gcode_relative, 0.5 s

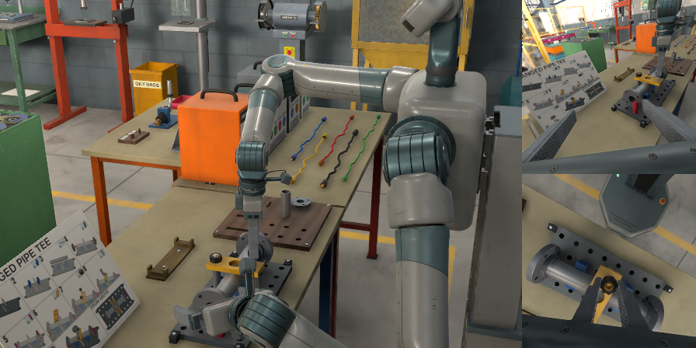R 479 17 153, 0 -1 -100, -33 95 -1, 31. L 428 425 261, 65 -65 -41, -71 -71 0, 128. Base. Camera -8 1430 986, 29 -88 -38, -95 -31 -1

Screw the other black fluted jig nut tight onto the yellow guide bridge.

T1 G91 G1 X-0.1 Y0.3 Z-0.8 A0.1 B0.2 C0.1 S20.9
T2 G91 G1 X-0.1 Y-0.2 Z0.1
